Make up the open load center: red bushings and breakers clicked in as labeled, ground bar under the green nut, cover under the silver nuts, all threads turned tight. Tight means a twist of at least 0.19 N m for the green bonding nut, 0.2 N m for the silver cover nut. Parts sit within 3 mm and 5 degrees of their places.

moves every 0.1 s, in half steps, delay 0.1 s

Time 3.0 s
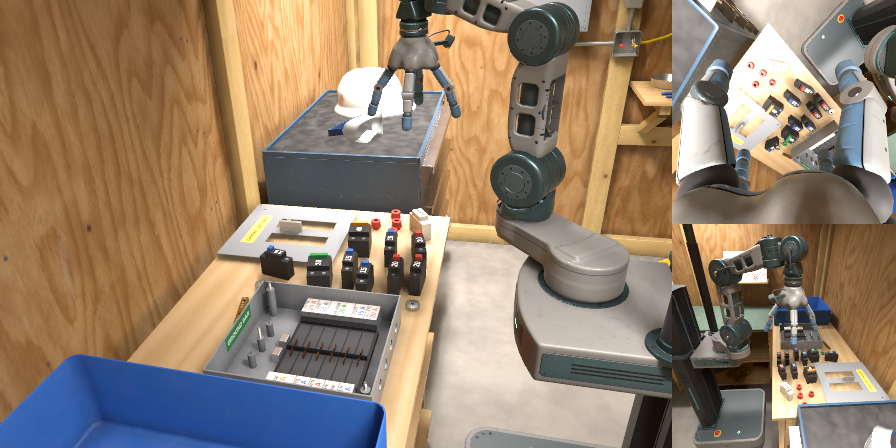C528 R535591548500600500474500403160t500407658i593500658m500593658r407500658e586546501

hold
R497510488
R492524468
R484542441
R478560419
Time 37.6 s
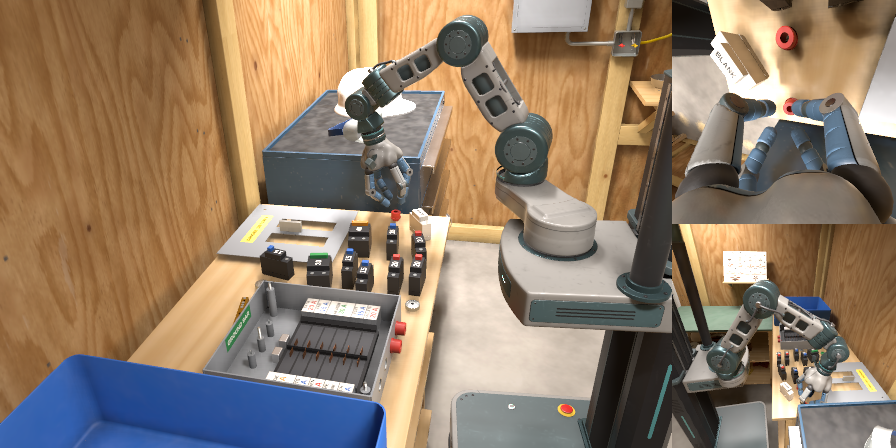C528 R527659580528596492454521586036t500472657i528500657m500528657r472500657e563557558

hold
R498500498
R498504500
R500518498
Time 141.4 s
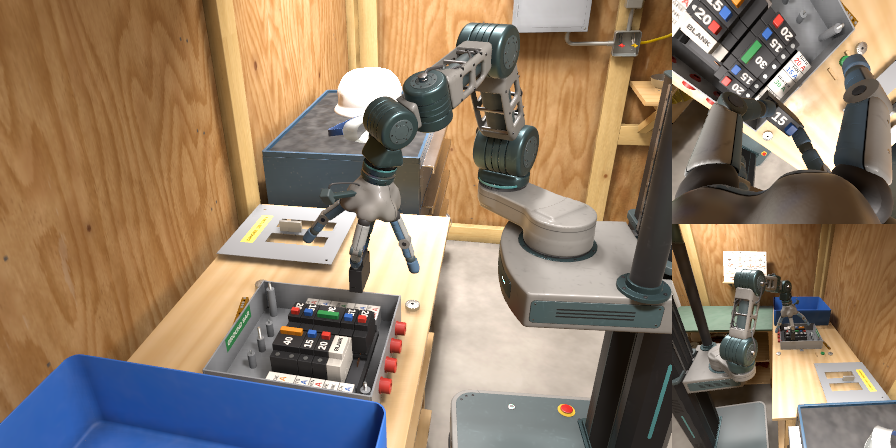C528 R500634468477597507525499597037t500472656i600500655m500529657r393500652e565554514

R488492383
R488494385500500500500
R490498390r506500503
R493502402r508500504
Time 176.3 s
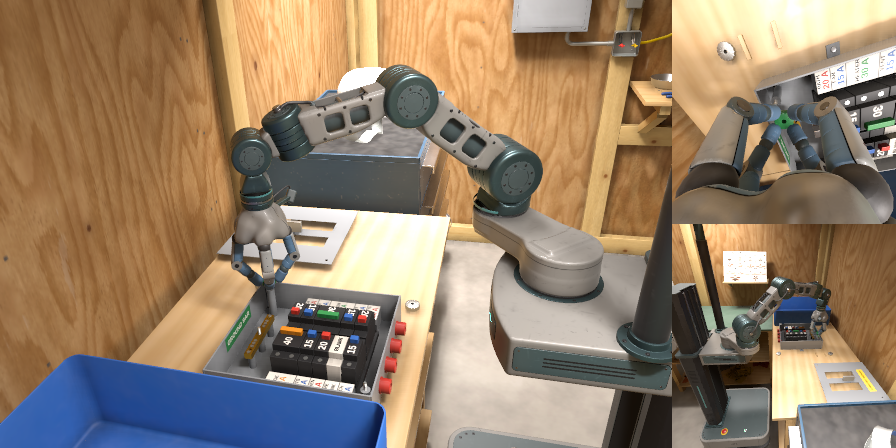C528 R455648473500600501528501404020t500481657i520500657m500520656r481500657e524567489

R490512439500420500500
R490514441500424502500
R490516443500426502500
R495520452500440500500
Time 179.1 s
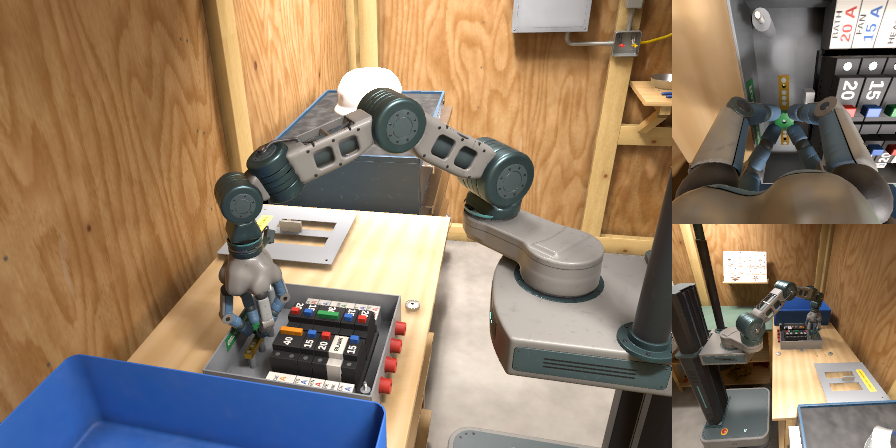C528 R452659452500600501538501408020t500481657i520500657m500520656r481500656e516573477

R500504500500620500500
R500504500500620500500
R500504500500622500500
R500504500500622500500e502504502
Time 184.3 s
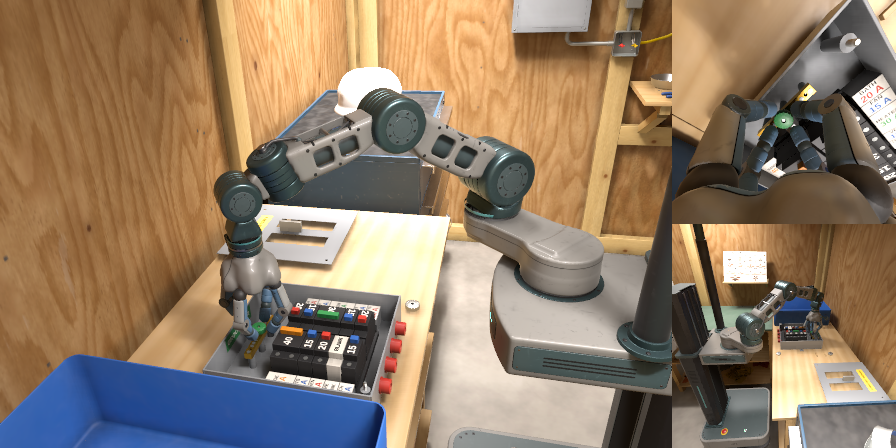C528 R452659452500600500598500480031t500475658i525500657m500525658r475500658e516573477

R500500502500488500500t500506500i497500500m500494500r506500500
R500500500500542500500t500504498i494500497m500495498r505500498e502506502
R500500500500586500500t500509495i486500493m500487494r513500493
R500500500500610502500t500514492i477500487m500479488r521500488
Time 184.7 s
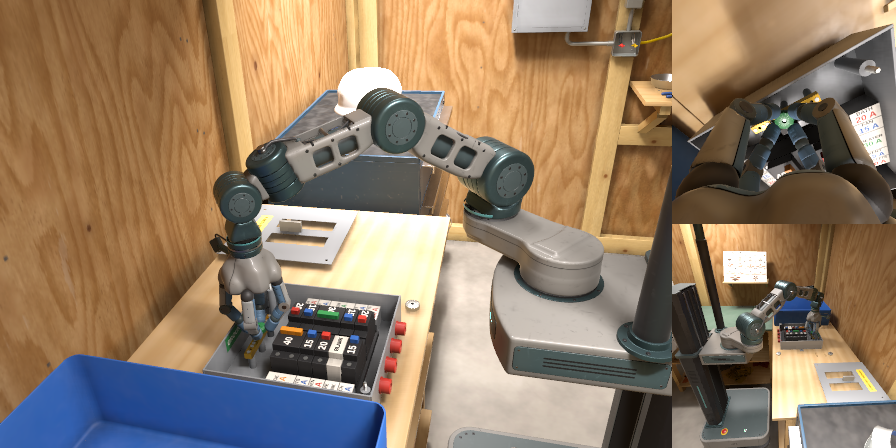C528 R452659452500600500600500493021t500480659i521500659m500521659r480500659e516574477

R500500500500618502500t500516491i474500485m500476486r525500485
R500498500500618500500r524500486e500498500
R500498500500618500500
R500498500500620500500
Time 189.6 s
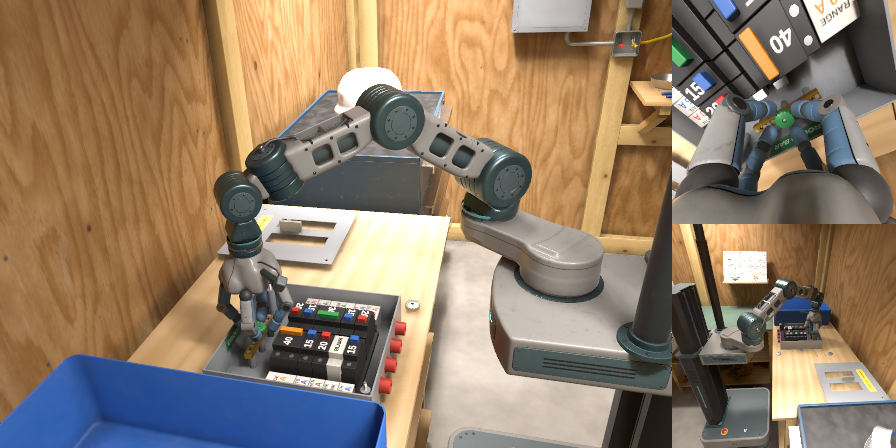C528 R452659453500600500400500496033t500474658i526500658m500526657r474500657e516572477

R500500498500380500500
R500500500502380500500
R500498500502382500500e502506498
R500500498500382500500
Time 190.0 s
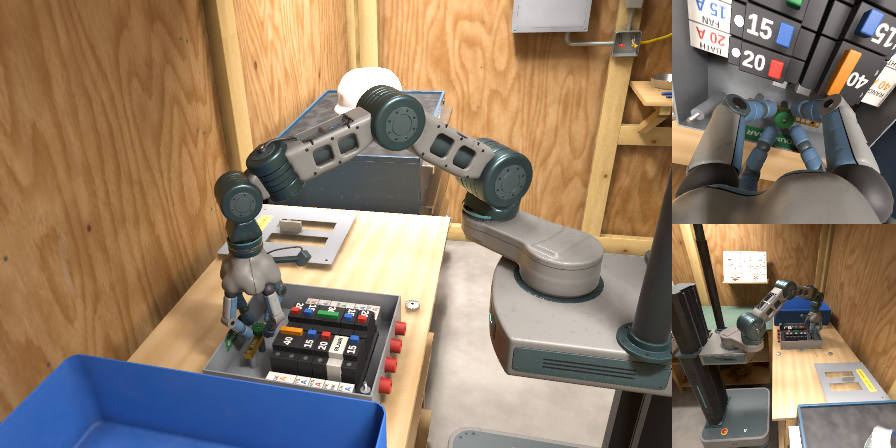C528 R452659453500600501441500420033t500474658i526500658m500526657r474500657e516572477

R500500500500380498500
R500500502500380498500
R500500500500382500500e502504502
R502500500500382500500
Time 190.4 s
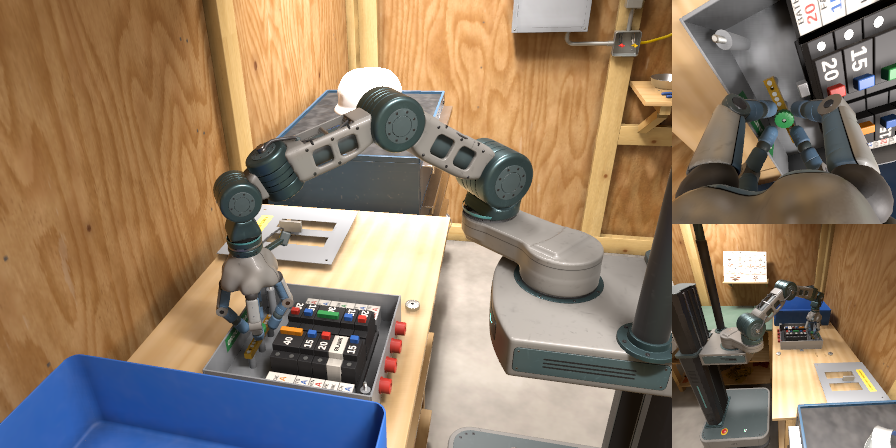C528 R452659453500600500525500403033t500474658i526500658m500526657r474500657e516573477

R502500500500382500500
R500502500500380500500
R498502500500384500500t500506500i494500500m500494500r506500500e502508502
R500502500500404500500m500490500r510500500
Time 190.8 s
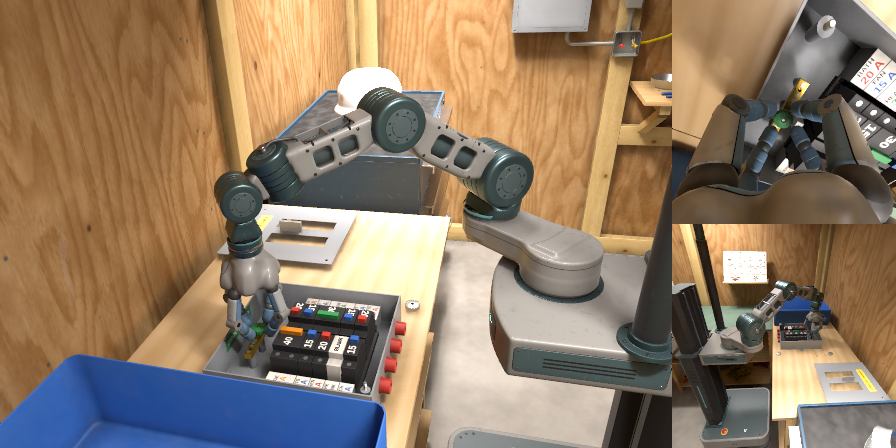C528 R452659452500600500591500459033t500474658i526500658m500526657r474500657e516573477

R500502500500432500500t500506500i494500500m500493500r505500500
R500502500500486500500t500506500i494500500m500495500r502500500
R500502502500542500500t500504498i495500498m500495498r505500498
R500502500500584500500t500510495i486500493m500485493r515500493
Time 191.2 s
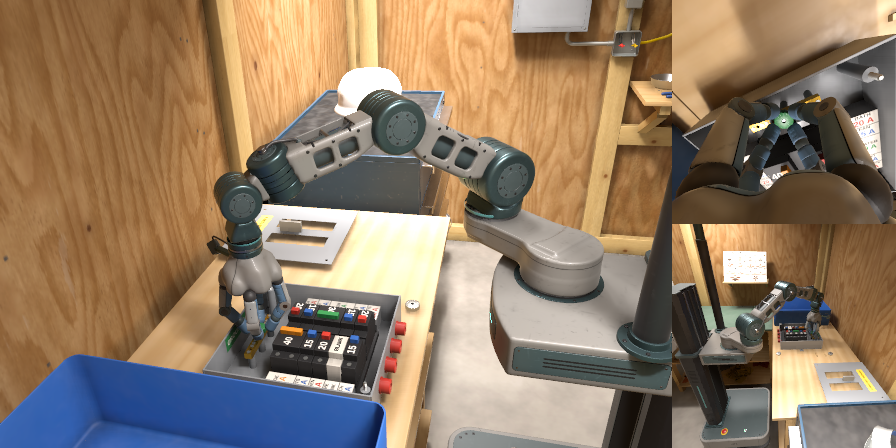C528 R452659452500600500600500504022t500479659i521500658m500520658r479500658e516574477

R500502500500610500500t500515491i478500487m500477487r524500487
R500500500500618502500t500516491i476500486m500475485r525500485e502504500
R500500500500620502500r525500486
R500500500500620500500
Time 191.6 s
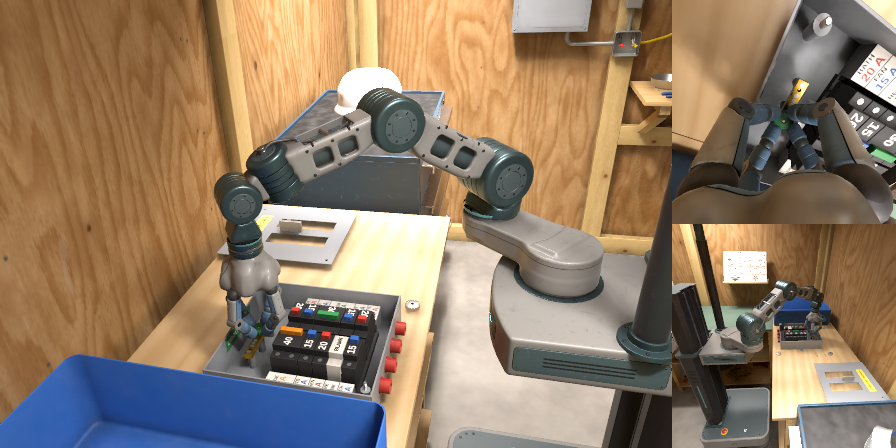C528 R452659452500600500577500436019t500481657i519500657m500519658r481500657e516573477

R500500500500620500500m500476486
R500500500500618500500
R500500502500618500500e498502500
R500500502500620500500
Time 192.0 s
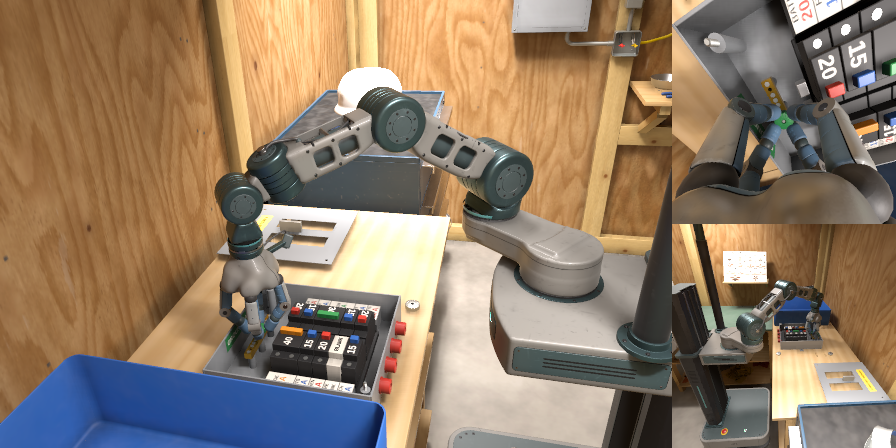C528 R452659452500600500499500400019t500481657i519500657m500519657r481500657e516573477

R500500502500620500500
R500500502500620500500e498500500
R500500500500620500500
R500500502500618500500
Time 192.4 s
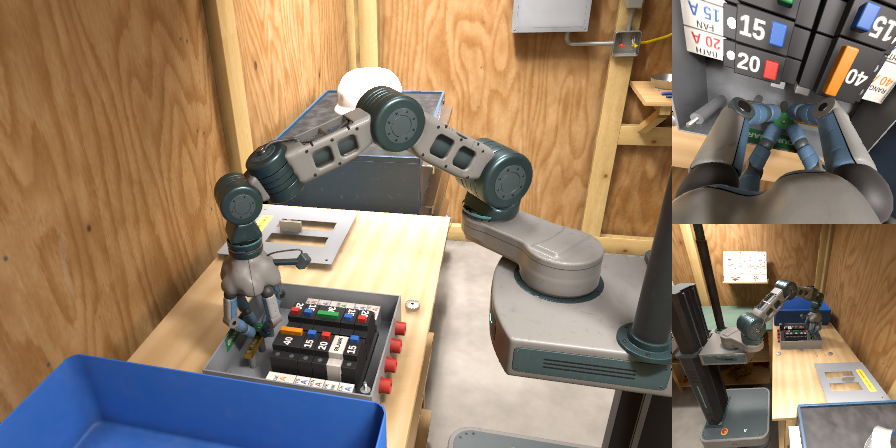C528 R452659452500600501421500438019t500481657i519500657m500519657r481500657e516573477

R500500502500618500500
R500500502500620502500e500502500
R500500502500620502500
R502500502500618500500
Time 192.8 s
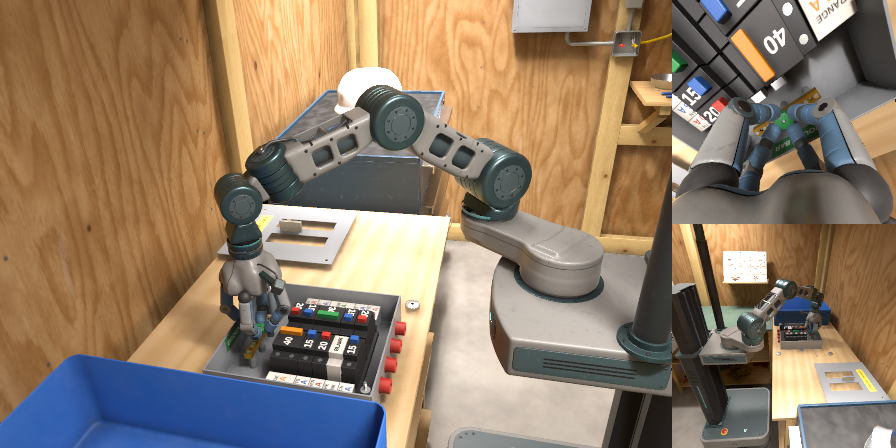C528 R452659452500600501403500522019t500481657i519500657m500519657r481500657e516572477

R500500500500618500500
R500500500500620500500e500502500
R502500502500620500500
R502500502500618502500
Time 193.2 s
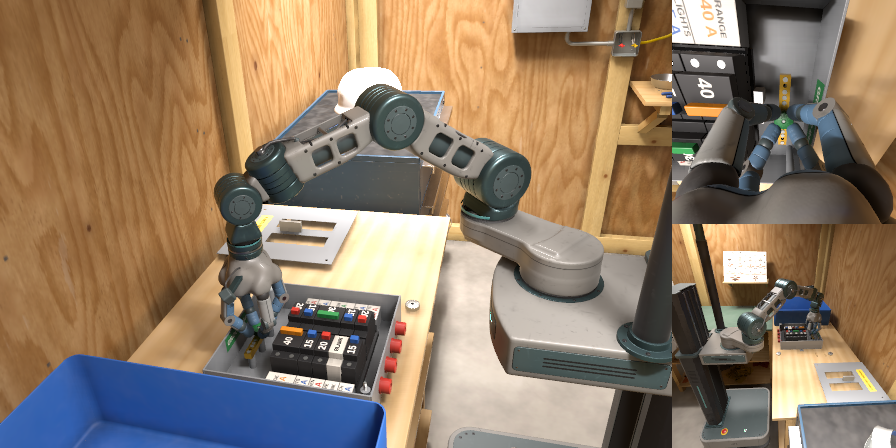C528 R452660452500600501456499590019t500481657i519500657m500519657r481500657e516572477

R500500500500618502500
R500500500500620500500
R500500500500616500500t500511495i482501491m499481490r518501491e500500500
R500500500500598502500t500504498i494500497m500493497r506500497
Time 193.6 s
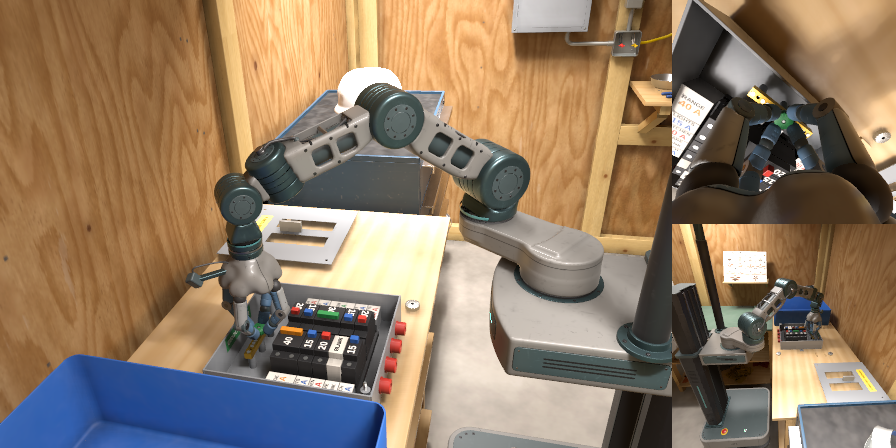C528 R452660452500600501542499591019t500481657i519500657m500519657r481500657e515571476

R500500502500574502500t500499500i501500500m500501500r499500500
R500500500500540500500t500497500i503500500m500503500r497500500
Rt500495500i505500500m500505500r495500500
R500500500500502500500t500494500i506500500m500506500r495500500
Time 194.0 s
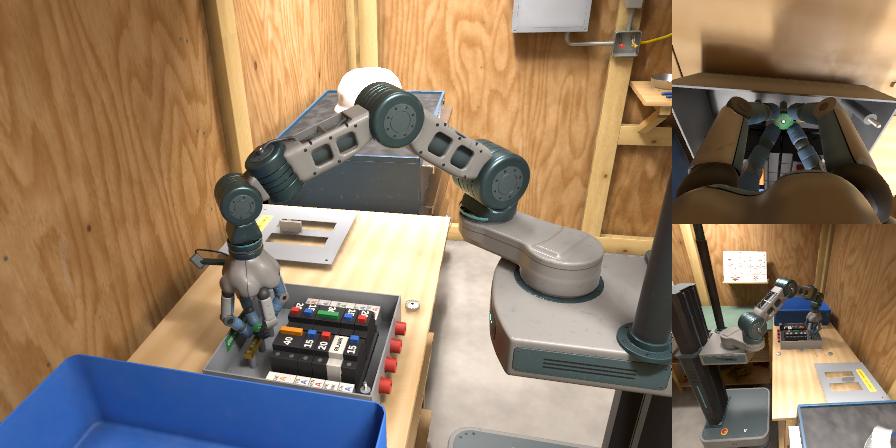C528 R452659452500600501584500555023t500479657i521500658m500521658r479500658e515570476

Rt500496500
Rt500499500i502500500m500502500
hold
hold
R500496500500472500500
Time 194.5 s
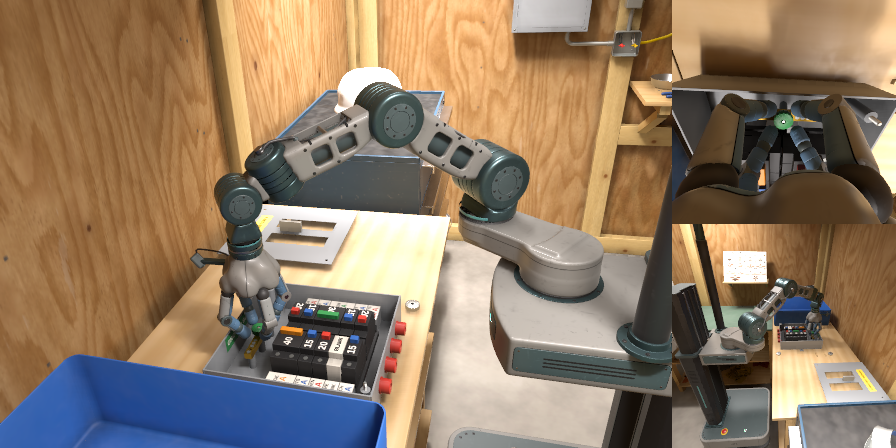C528 R452660453500600501584499554033t500474657i526500658m500526658r474500658e515570476

R500492500500440500500
R500494500500412500500e506502504
R502500500500392500500
R500502502500384498500
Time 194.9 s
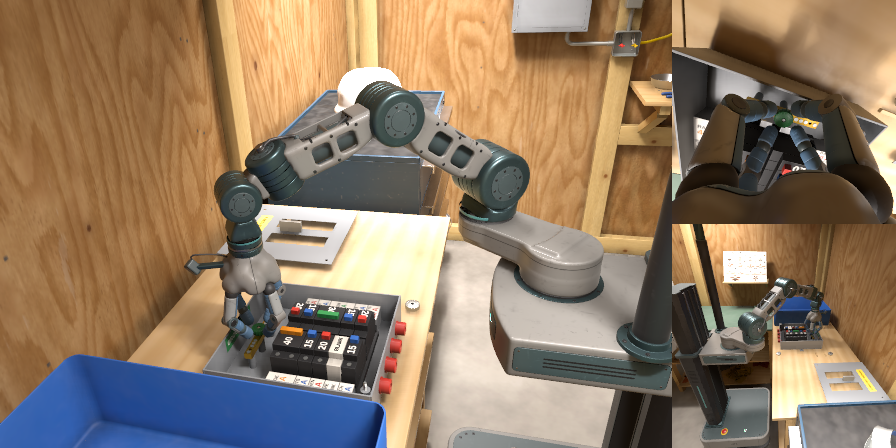C528 R452658452500600501557500582032t500474657i526500658m500526658r474500658e516570476

R500500500500382498500
R500500500500380498500e500506502
R500500502500380500500
R500500502500382500500
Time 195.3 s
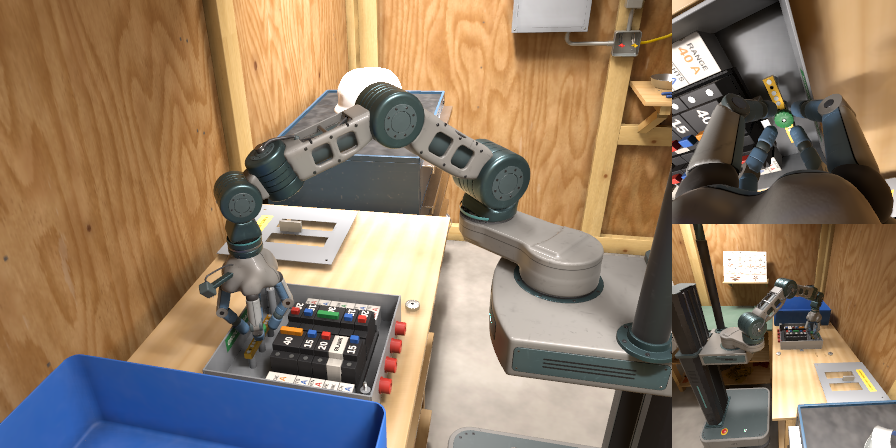C528 R452659452500600501472499596032t500474657i526500658m500526658r474500658e516571477

R500500498500382498500e502508502
R500500498500380498500
R500500502500380500500
R500500500500382500500
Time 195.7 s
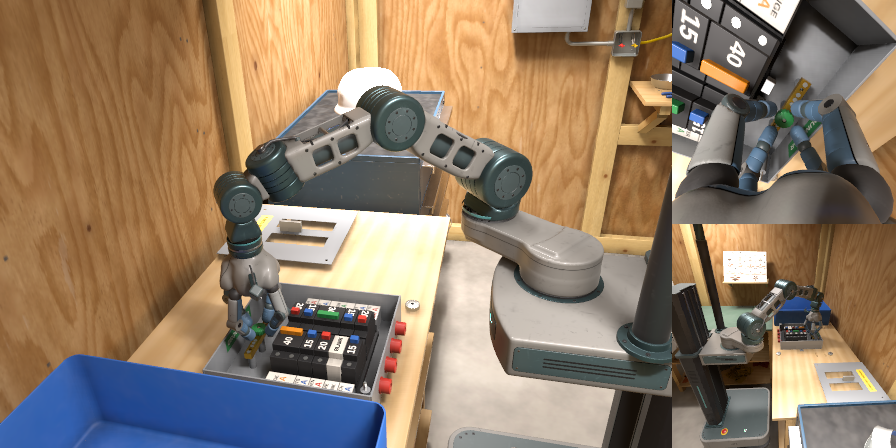C528 R452659452500600500408500539032t500474657i526500658m500526658r474500658e516572477

R500500500500382500500
R500500500500382500500e498504500
R500500500502382500500
R500500500502380500500
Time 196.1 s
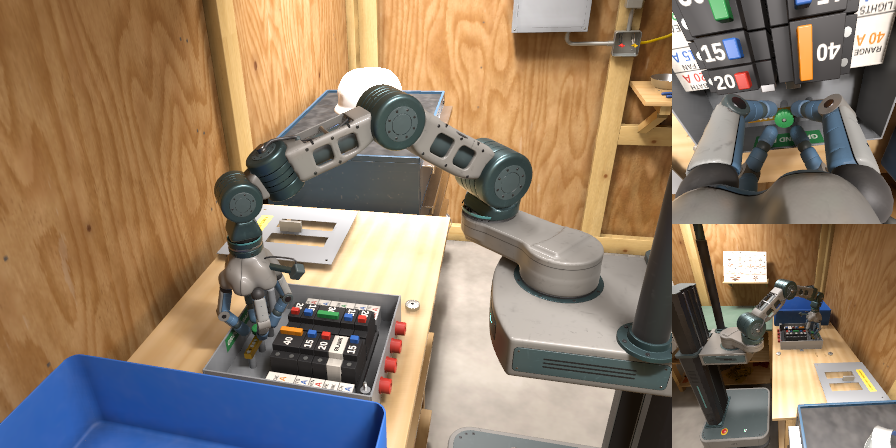C528 R452659453500600500412500453032t500474657i526500658m500526658r474500658e516572477

R500500498500380498500e498504500
R500500500500382498500
R500500502500382500500
R500500500500380500500e502506502
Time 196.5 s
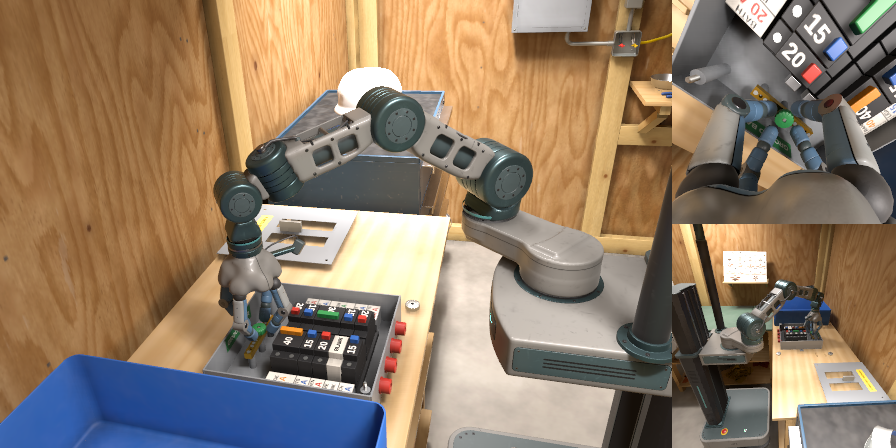C528 R452659453500600500481500402032t500474657i526500658m500526658r474500658e516573477

R500500500500380500500
R502500500502382500500
R500500500502382500500
R500500498500380500500e502506502
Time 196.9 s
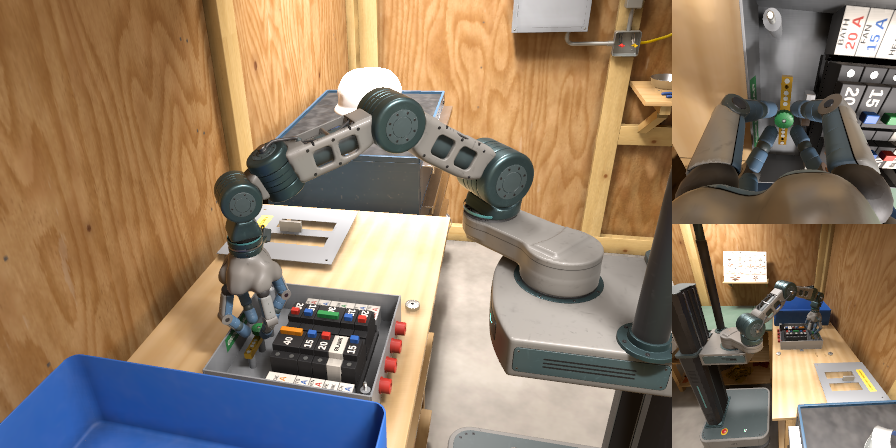C528 R452659453500600501564501423032t500474657i526500658m500526658r474500658e516573477

R500502500500384498500t500506500i494500500m500494500r506500500
R502504502500404500500t500510500r510500500
R500504500500432500500t500505500m500494500r505500500
R500502500500486500500t500499500i494500500m500494500r501500500
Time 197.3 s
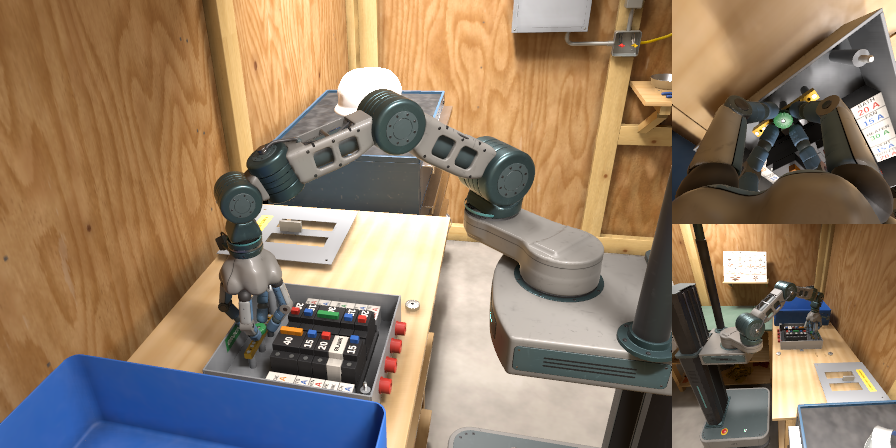C528 R452659453500600501600500495024t500479658i522500658m500522658r478500658e516574477

R502502500500542500500t500504498i495500498m500494498r506500497
R500502500500584500500t500511495i487500493m500486493r516500492
R500500500500608500500t500517492i480500488m500479488r524500487e498506500
R500500500500618502500t500518491i477500487m500477486r526500486
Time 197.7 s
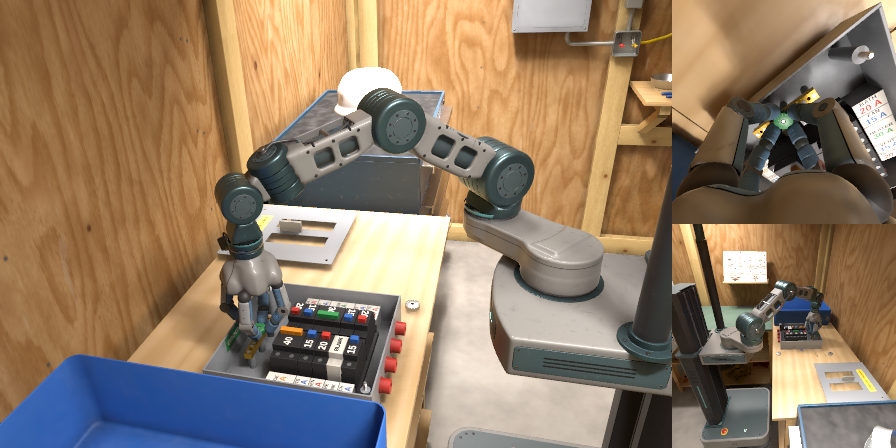C528 R452660452500600501597500475020t500480657i519500658m500519658r480500658e516573477

R500498500500620502500
R500498500500620500500
R500498500500620500500t500516492
R500498502500618500500i478499488r524499487e500504502
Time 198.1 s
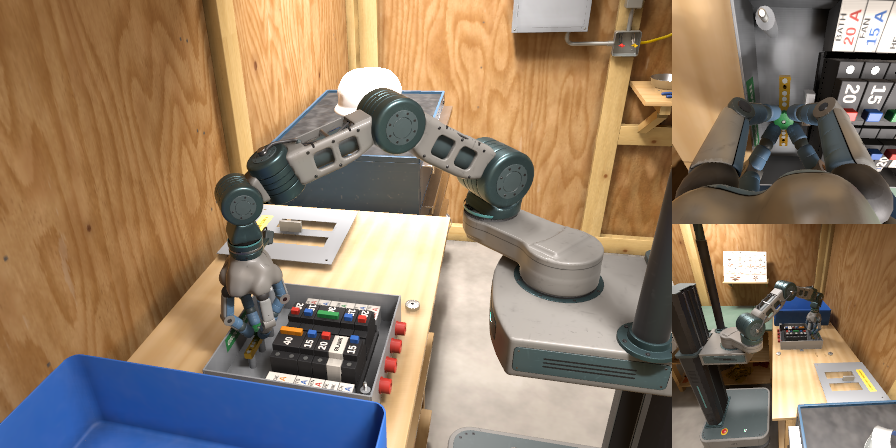C528 R452660452500600501542501409019t500481657i519500657m500519657r481500657e516573477

R500498502500618500500
R500498502500620502500
R500500502500620502500
R500498502500620500500
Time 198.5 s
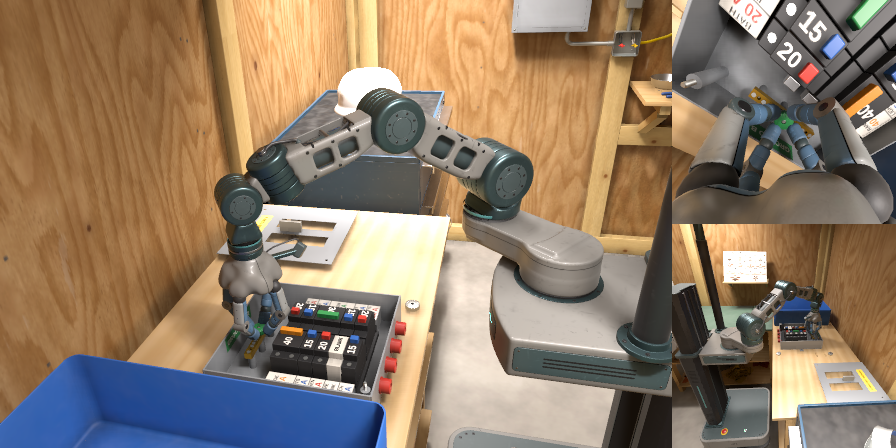C528 R452660452500600501456501410019t500481657i519500657m500519657r481500657e516573477

R500498502498620500500e496504502
R500498502500618500500
R500498502500618502500
R500500502500620500500i478499488m499477487r524499487
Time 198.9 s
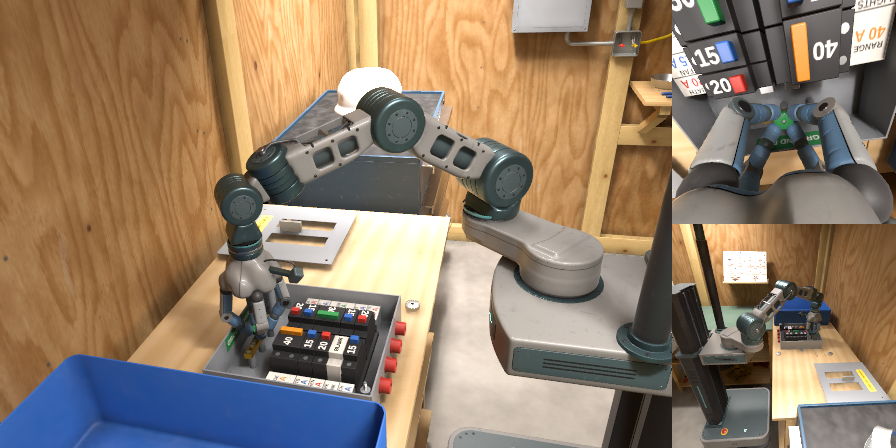C528 R452660452500600501403500478019t500481657i519500657m500519657r481500657e516573477

R502498502498620502500i478499488m499478487r524499487
R502498502500620502500i478499488m499478487r524499487e504502502
R502498502500618500500i478499488m499478487r524499487
R500498502500618500500i478498488m499477487r524498487
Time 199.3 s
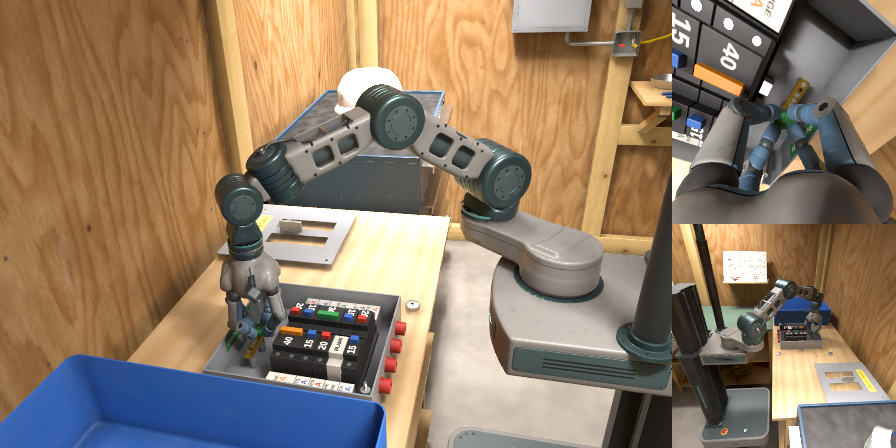C528 R452660452500600501422499562019t500481657i519500657m500519657r481500657e516572477

R500500502500620500500i478498488m499478487r524498487
R502498502500620502500i478498487m499478487r524498486
R502498500500620502500i478498487m499478487r524498486
R502500500500618502500i478498487m499478487r524498486e502502500
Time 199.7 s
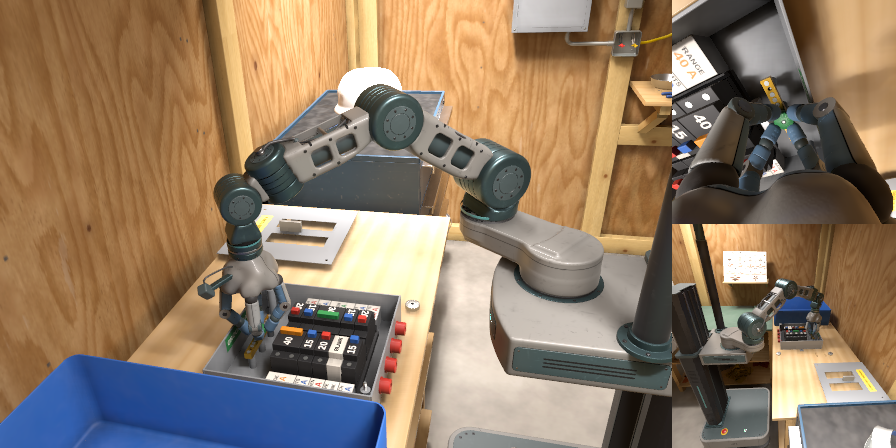C528 R452660452500600501499499600019t500481657i519500657m500519657r481500657e516571476

R500498500500614500500t500512494i483499491m499483491r518499490
R500498500500598500500t500504498i494499497m500494497r506499497
R500500500500574500500t500499500i501500500m500501500r499500500
R502498500500540502500t500497500i503500500m500503500r497500500
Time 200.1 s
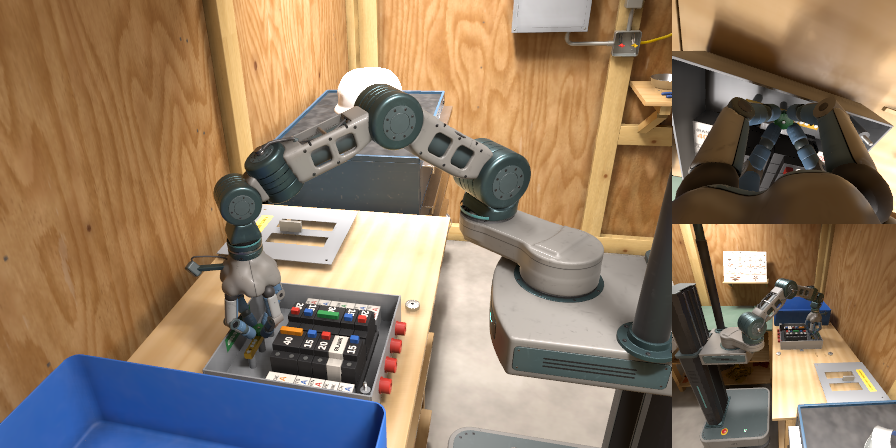C528 R452660452500600501573499569019t500481657i519500657m500519657r480500657e515571476

R502500500500514500500t500495500i505500500m500505500r495500500
R500500500t500495500i506500500m500506500r495500500
Rt500496500m500504500
R500498500500494500500t500498500i502500500r498500500
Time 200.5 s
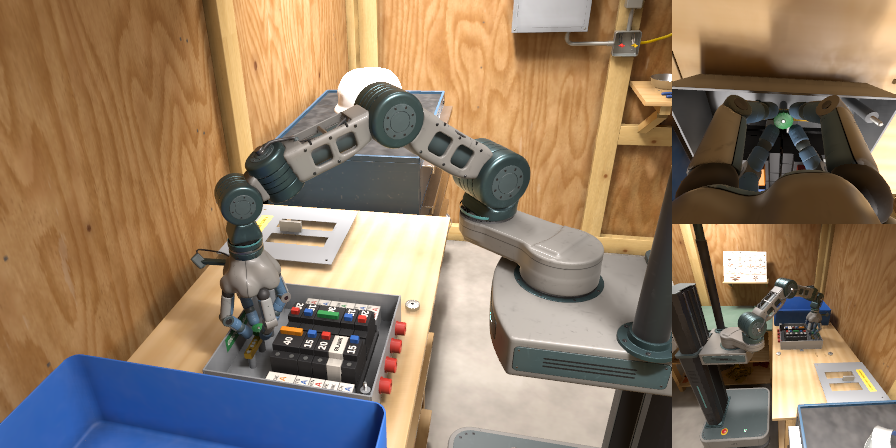C528 R452660453500600500584500554029t500476657i524500657m500524657r476500658e515570476

R500494500500472500500
R500492500500444500500
R500494500500414500500
R500498500500392500500e506506504
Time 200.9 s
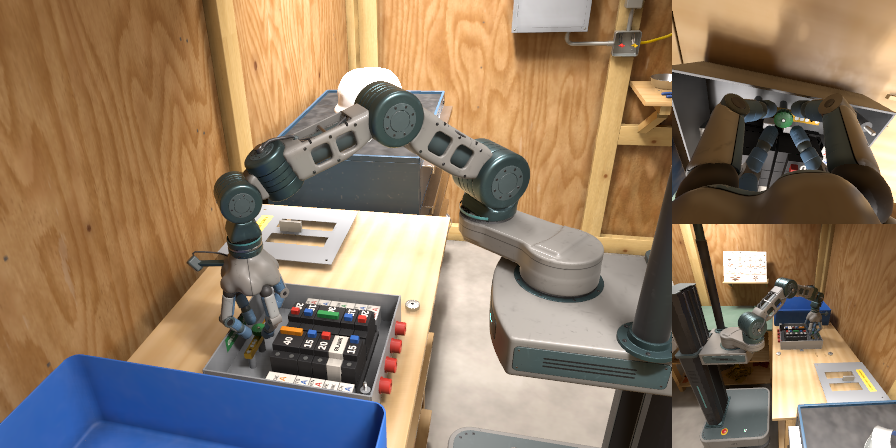C528 R452659453500600500571500571033t500474657i526500657m500526657r474500658e516570476

R500500500500382500500
R500502502500380500500
R500502500500380498500
R502500500500382498500
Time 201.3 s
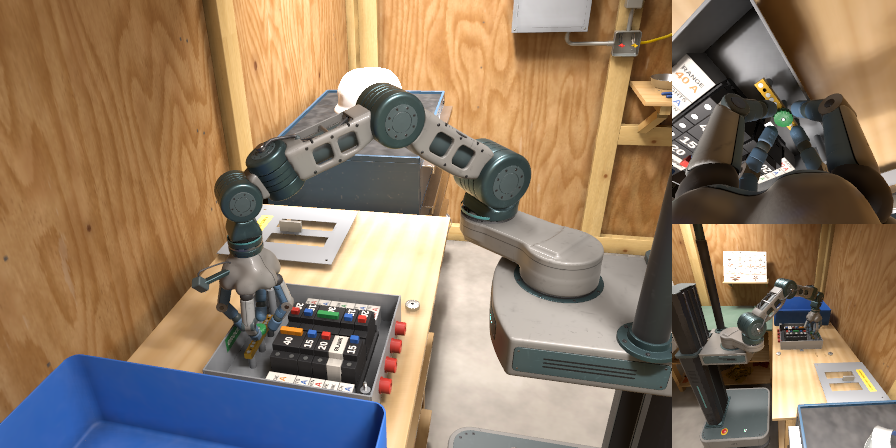C528 R452659453500600500494500600033t500474657i526500657m500526657r474500658e516571477

R500500500500382500500e502506502
R500500500500380500500
R500500500500380500500
R500500500500382500500
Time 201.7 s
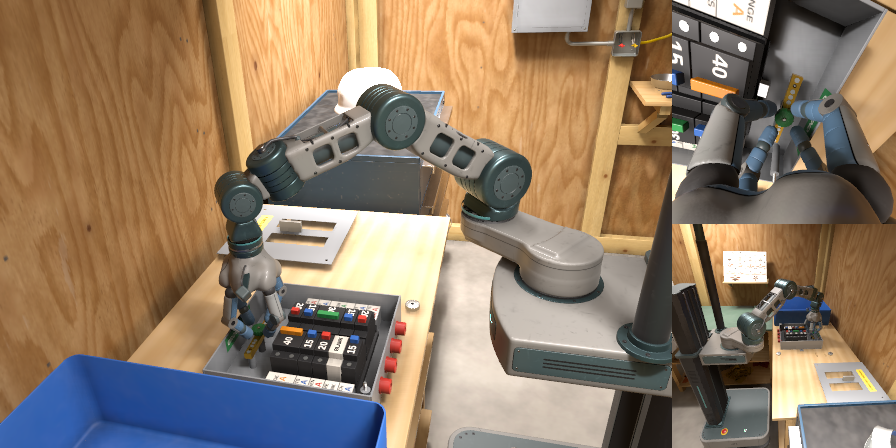C528 R452659453500600500418500558033t500474657i526500657m500526657r474500658e516572477

R500500500502382500500e500506498
R500498500502380498500
R500500500500380498500
R500500500500382500500e502508502
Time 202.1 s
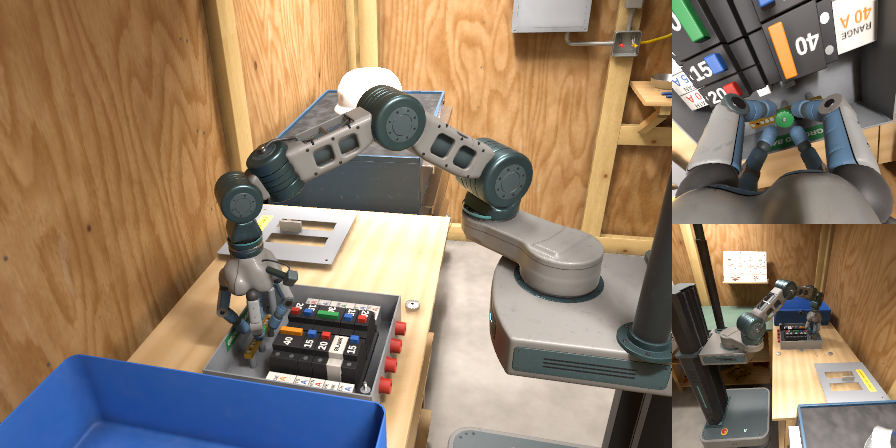C528 R452659453500600501404500473033t500474657i526500657m500526657r474500658e516572477

R500500500500382500500
R502500500500380500500
R500500500500380500500
R500500500502382500500
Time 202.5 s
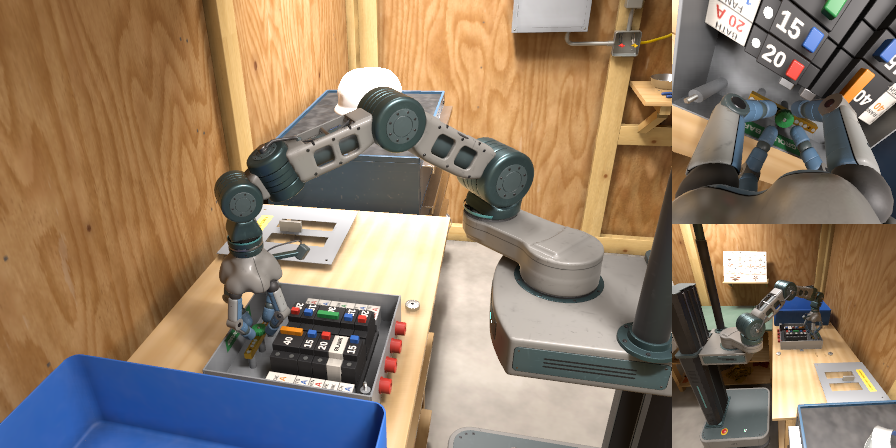C528 R452659452500600500461500408033t500474657i526500657m500526657r474500658e516573477

R500500500502382500500e500508498
R500500500500380498500
R500500500500380498500
R500500500500382500500
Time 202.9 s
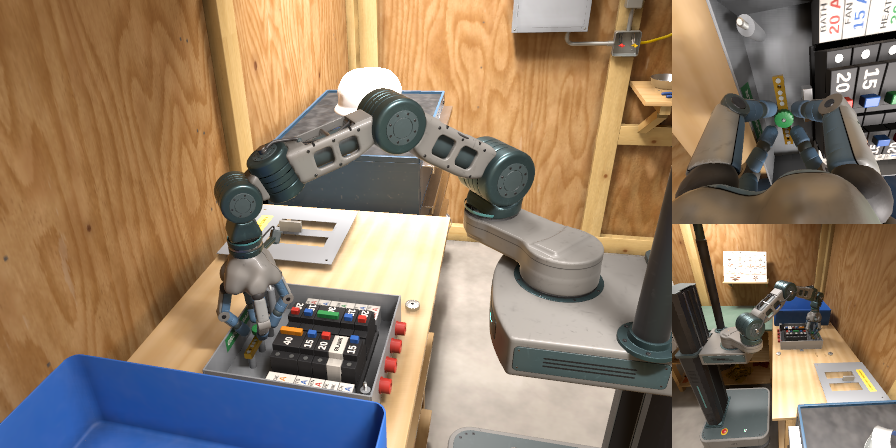C528 R452659453500600500547500412033t500474657i526500657m500526657r474500658e516573477

R500502498500382500500
R500502500500384500500t500506500i494500500m500494500r506500500e504506502
R500502500500402500500t500503500i497500499m500497499r504500499
R500504502500432500500t500509496i485500493m500485493r516500493
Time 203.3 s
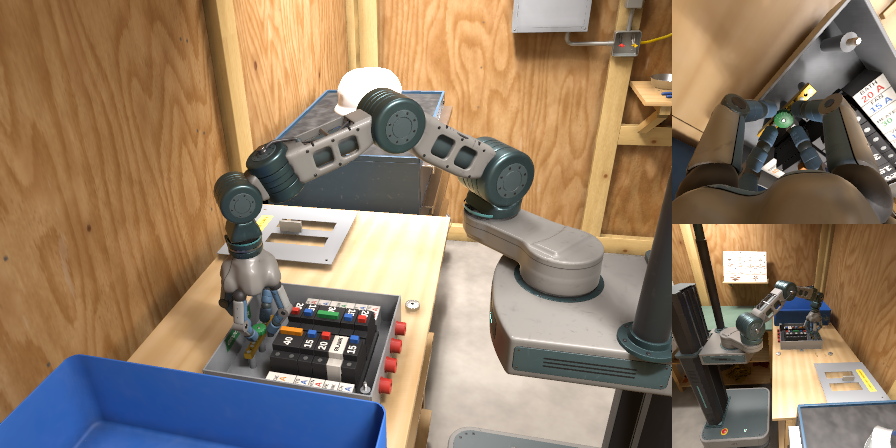C528 R452659452500600500598500480031t500475657i525500657m500525657r475500658e516574477

R500502500500484500500t500517491i473500485m500473485r528500485
R500500500500538500500t500523487i466500479m500465478r535500478
R500500500500578500500t500519490i472500483m500471482r530500481
R500504502500600500500t500514493i478500487m500476486r526500484e498500500
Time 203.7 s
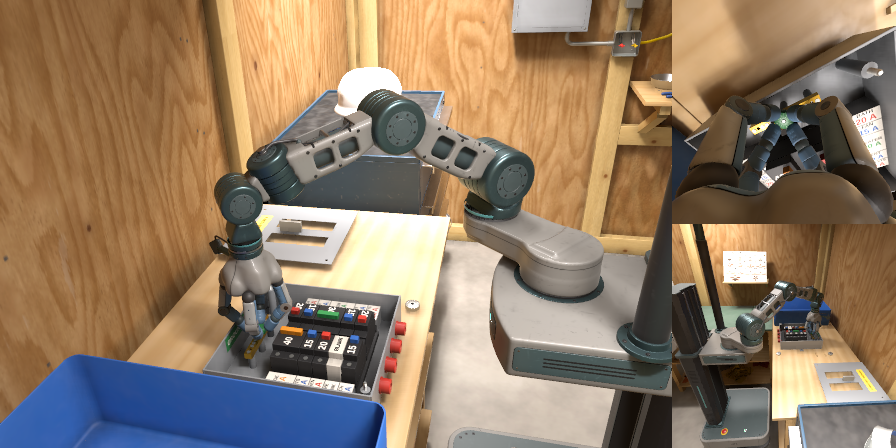C528 R452659452500600500600500496013t500483654i515500654m500516654r483500655e516574477

R500506502500608500500t500512493i477500485m500477485r523500485
R500506502500612500500t500513493r524500484e498502500
R500506502500612500500t500513492i476500484m500475484r525500483
R500506502502612500500t500514492i475500483m500475483r526500482
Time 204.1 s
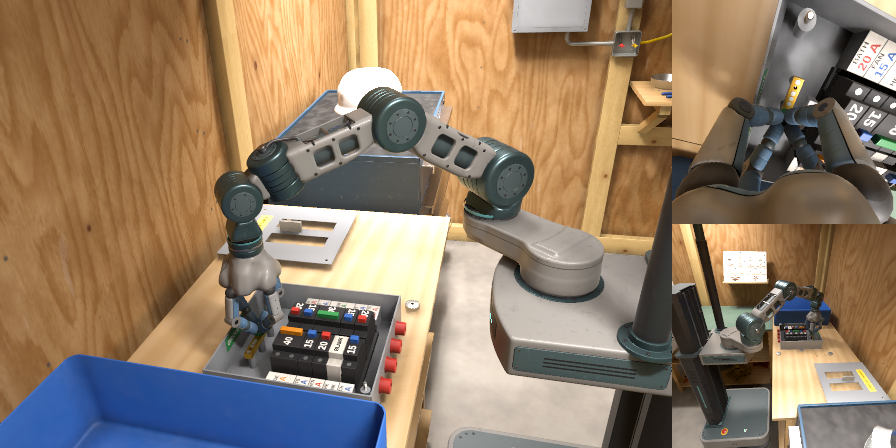C528 R452659452500600500569500427008t500486653i514500653m500513653r487500654e516573477

R500508502502612500500e500508498
R500508502500612500500
R500508502500610500500
R500508502500610500500
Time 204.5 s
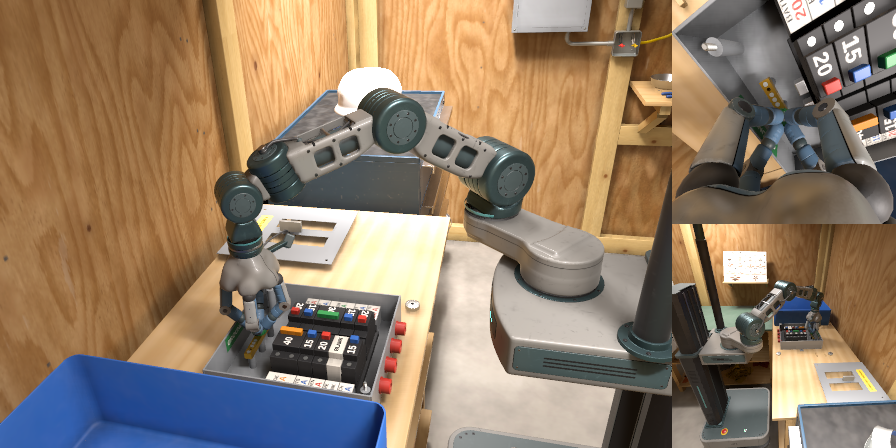C528 R452659452499600500494500400008t500486653i514500653m500513653r487500654e516573477

R500508502500612500500
R500508502500612500500
R500508502500610500500e500504500
R502508502500610500500e502506502
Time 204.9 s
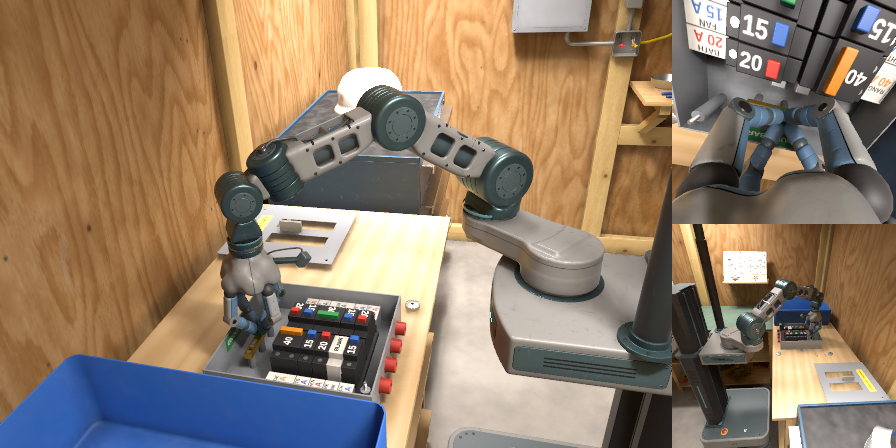C528 R452659452500600500423500436008t500486653i514500653m500513653r487500654e516572477

R502508502500612500500e500502500
R500508500500608500500e498500498
R500508500500592500500e500504500
R500508500500574500500e500504500
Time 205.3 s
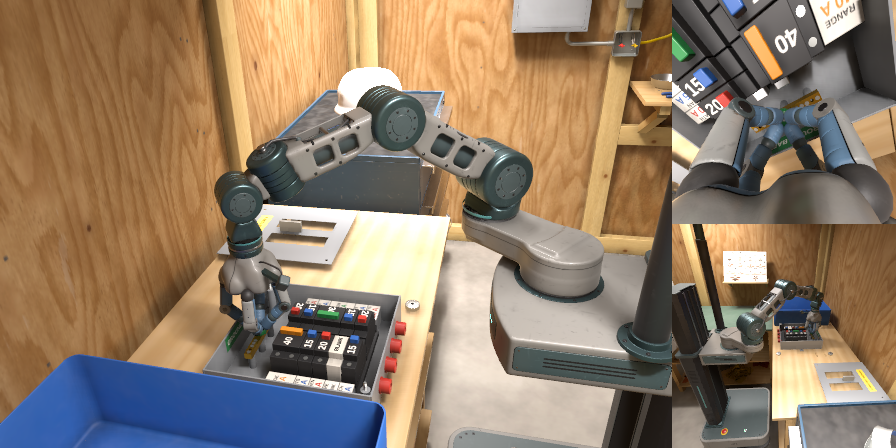C528 R452659452500600501401500511008t500486653i514500653m500513653r487500654e516572477

R500508502500564500500e498502500
R500508500500560500500
R500508500500558500500
R500508500500558500500
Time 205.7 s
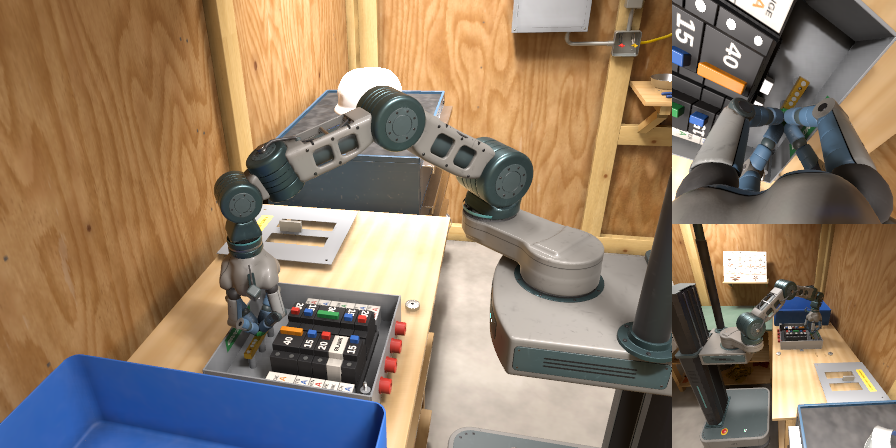C528 R452659452500600501418499557007t500486653i513500653m500513653r487500654e516572477

R500508500500558500500
R500508500500558500500
R500508500500558500500
R500508500500558500500
